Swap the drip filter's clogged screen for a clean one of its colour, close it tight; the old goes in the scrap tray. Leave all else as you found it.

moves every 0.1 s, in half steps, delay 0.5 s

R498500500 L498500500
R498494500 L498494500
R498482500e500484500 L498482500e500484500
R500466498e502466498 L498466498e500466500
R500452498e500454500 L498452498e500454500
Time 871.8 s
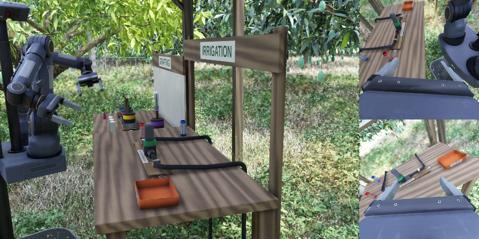C512 R393564585591541508495530405110e342496645 L368562744528563427404519479110e282503756

R498446498e497456506 L498446498e498456498
R498446500e496456504 L500446500e498456498
R498454500e498458502 L498454500e500458500
R498460500e500458498 L498458500e500458500
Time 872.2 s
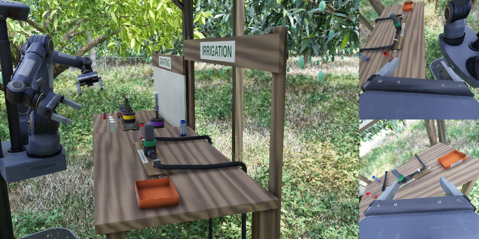C512 R393561585591541508495530405110e342496646 L368559744528563427404519479110e282503756

R498460500e502458498 L498460500e500458500
R498458498e502456498 L500458498e500456500
R500460498e502458498 L500460498e502458500
R500466498e503458494 L498466500e502458502
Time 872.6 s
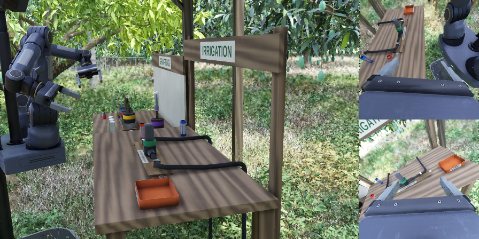C512 R393551585591541508495530405110e341486647 L368549744528563427404519479110e282493756

R498482500e503470492 L498482500e502472502
hold
hold
hold
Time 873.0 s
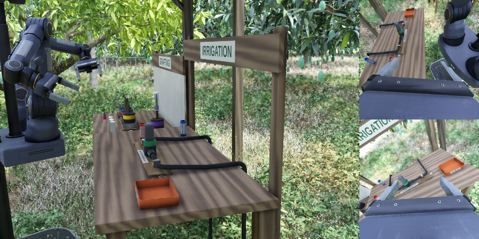C512 R393542585591541508495530405110e341477647 L368540744528563427404519479110e282484756

hold
hold
B500496496
B500486487
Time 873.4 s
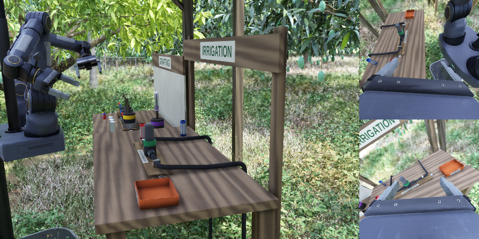C512 R393539585591541508495530405110e342471645 L368537744528563427404519479110e282478756

B500474475
B500461463
B500451453
B499443446
B499437439
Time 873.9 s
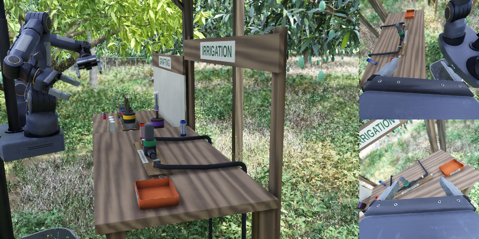C512 R393539585591541508495530405110e342471645 L368537744528563427404519480110e283478756

B498434436
B498432434
B498436438
R496498500 B499439442
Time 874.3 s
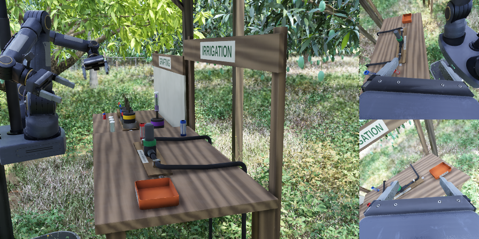C512 R393539564591541499485530406110e348471628 L383537725521563425402519489110e300478745

B499446448
B500454456
B500466467
B500478479
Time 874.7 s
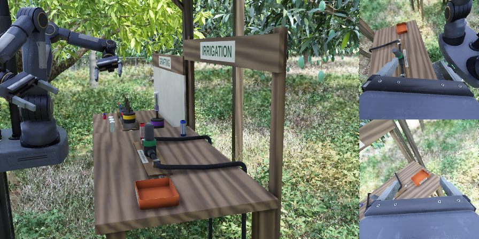C512 R387539525589542482468530410110e354471597 L407537685506563422402519507110e328478721

L497500506 B500491490
hold
hold
hold
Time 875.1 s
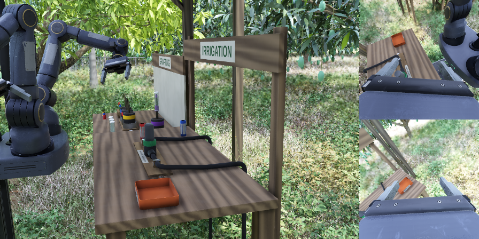C512 R376539494586542469455530416110e355471571 L420537649494563422404519522110e348478696

hold
hold
hold
hold
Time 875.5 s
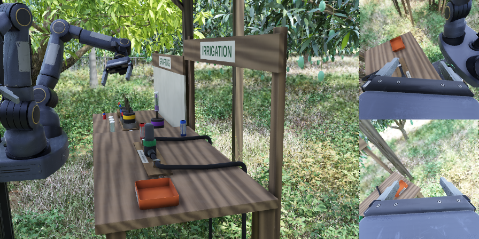C512 R372539487584541466452530418110e354471564 L422537640491563423405519526110e352478690

R507506513498490502468 L496504504502506496460
R519516528496476504500 L497512510505512489460
R537530553493456509500 L496524518508524479460
R551544573489438511500 L495532527511534471500
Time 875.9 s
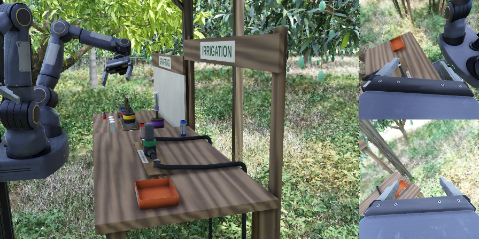C512 R372539487584541466452530418110e354471564 L422537640492563423405519526110e352478690

R563552594485422509500 L495540535515544466500
R569560608482412504500 L494546539516552462473
R567556612484410498500 L494548539514556462500
R565552614485410491500 L494546539515556464500
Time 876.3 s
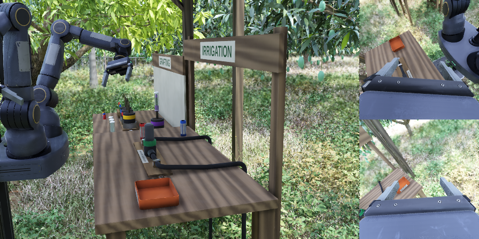C512 R375541491587543475461528412109e354471563 L422539642490565425408523532110e353479690

R563542612485414485500 L494542539515556466500
R563536614484418481500 L492538539515560466500
R561530615488426477500 L490536537513560471500
R561526613492434477500 L491532535513560473500
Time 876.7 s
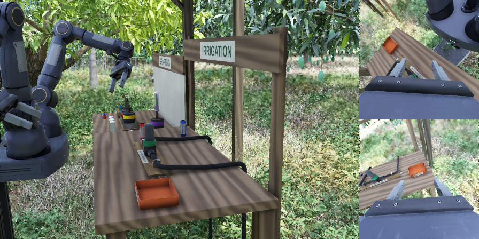C512 R389553511586547520514515402078e350471557 L421548649484575436432539562068e355480691

R565522610494446478500 L491530533514562475500
R566518604494456482500 L491526533516562476500
R568516604495466486500 L491524533516560478500
R568516600495474490500 L493518529516560480500
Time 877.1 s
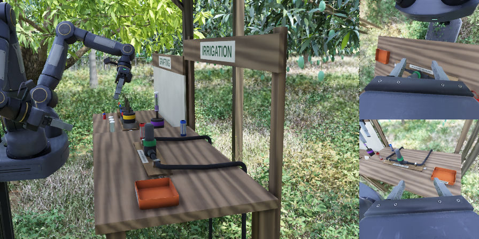C512 R403562534565544562569501427078e350473544 L420556657480585451474543586068e358481691

R572516602496482496500 L495516529518560482500
R574516601494488501500e555526469 L497516526520560482500
R574514599492496505500 L497514526523558484500
R572510602493500509500 L497512526525560484500
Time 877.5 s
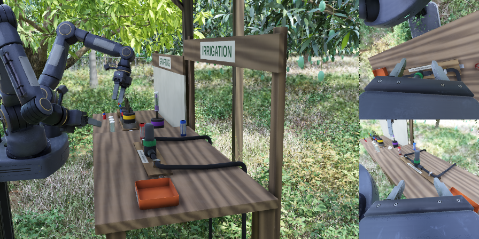C512 R417566558543539582590487459078e355477533 L419563664478593470521535591068e359481692

R570508604491502513500 L500510526525560486500
R569506608489504515500 L502508526527558487500
R563502609490506517500 L504508526529556487500
R555498609488506519500 L504508524529556487500
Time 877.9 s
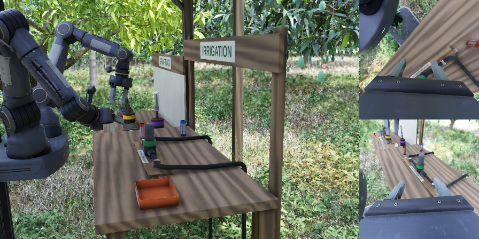C512 R432570579532541585595483473078e366481526 L418567669483598491562518577068e358480691

R545498616486504523500 L506510525529558487500
R533500617483502528500 L508510525529556489500
R521504611475502531500 L508510523529554489500
R510506602469502531500 L508508521527552489500
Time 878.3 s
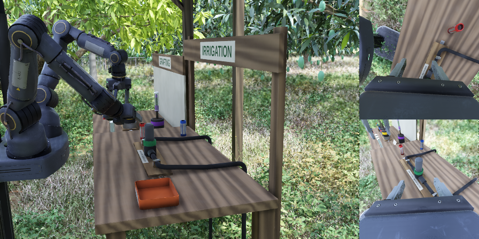C512 R446572602527550583596490475078e380487525 L419569675494599515589499545068e355479690

R502512588459504530500 L508510519527552491500
R503516568445508529500 L510512519527554493500
R506518542432514523500 L510512519527554493500
R512518517421520516500 L508514517529556493500
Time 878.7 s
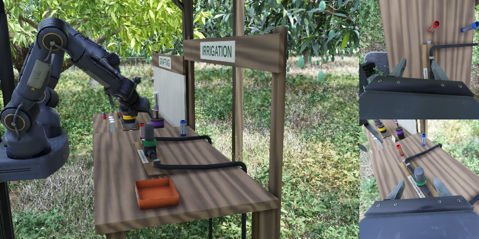C512 R454573626517562576597505475078e394488539 L421571680512593534599485504068e352478689

R512514499425522509500 L506514516532558495500
R509508493440518504500 L503512514532558495500
R505504491460512502500 L503510508530556495500
R501502494 L500510504526548496500
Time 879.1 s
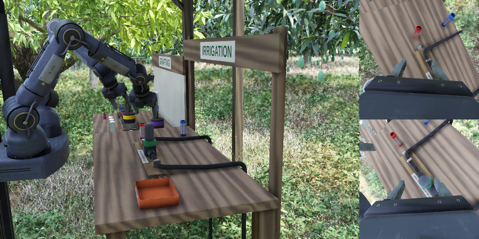C512 R455576642503586550593516468078e398487569 L423574684533584543591483463068e349477689

L500506502520532496500
R500500498 L500502502510516497500
hold
hold
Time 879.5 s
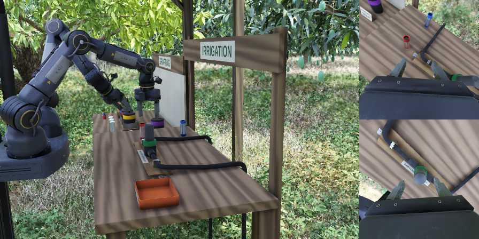C512 R458579643501600504587501451078e396494597 L425577688554573542567492426068e347477690

R498498498500500500500
hold
hold
hold
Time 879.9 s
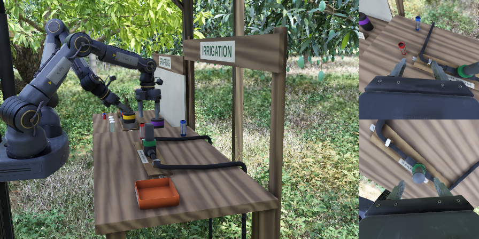C512 R458579642500600500587500450078e396496601 L425578688564567538551500414068e346477691

hold
R498498496 L498496496
L496496496
R496496496
hold
R498498498
hold
R498502498500502500492
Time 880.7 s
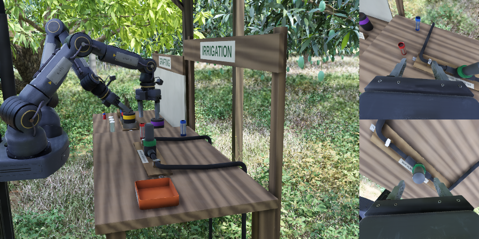C512 R458579642500600500587500450078e396496601 L425578688564567538551500414068e346477691

R498504498500506500500
R498510496500514500500
R496518496500522500500
R495526494500528500500
R496534496500532500500
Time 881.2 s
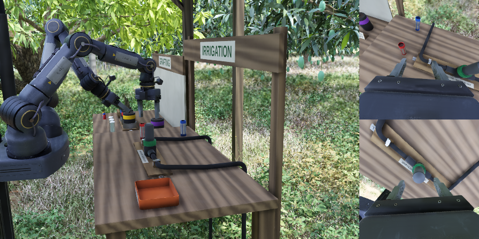C512 R458579642500600500587500450078e396496601 L425578688564567538551500414068e345477691

R496548496500528500500
R496566496500522500500e499524534
R498574496502514500500e496532545
R498576498e502536540
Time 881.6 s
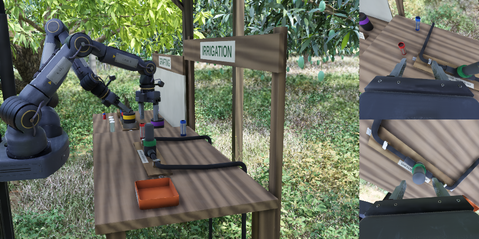C512 R458582642500600499580500440070e396496602 L425578688564567538551500414068e345477691

R498562498e510530523
R498544496e511520511 L500498496
R500524498e509512505
R500508498e504506502
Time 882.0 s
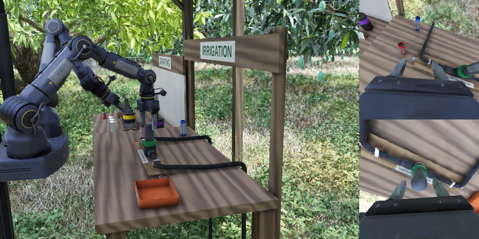C512 R457593641499600499568500426070e396500606 L425578688564567538551500414068e345477691

R498500498e502502500 L498498498
Re500502500
R498498500500500500460
R498498498500500500460
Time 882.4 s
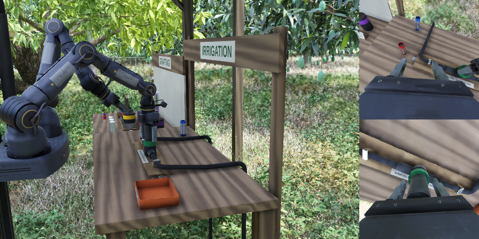C512 R457606641500600500567500425070e397506612 L425578688564567538551500414068e345477691

R498498498500500500460
hold
hold
R500498498500500500460
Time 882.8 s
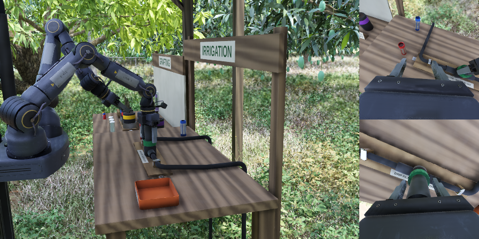C512 R457606641500600500567500426070e397506612 L425578688564567538551500414068e345477691

R500498498500500500490
R500498498500500498490
R500498498500500498490
hold
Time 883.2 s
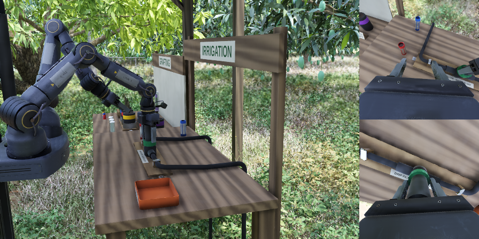C512 R457606641500600500567500426058e397506612 L425578688564567538551500414068e345477691

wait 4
R500498498500452500500
R500498498500404500500
R500498498500380500500
R498498500500380500500
R498498500502378500500
